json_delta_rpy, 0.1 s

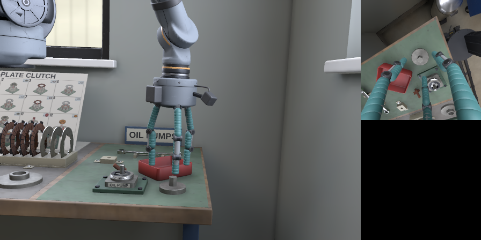R 466 -347 926, 0 1 -100, -97 -22 0, 82. Base. Camera -308 -371 1129, 99 1 -13, 1 -100 4

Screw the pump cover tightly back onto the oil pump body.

{"arm": {"position": {"x": -0.1, "y": -0.4, "z": -0.8}}}
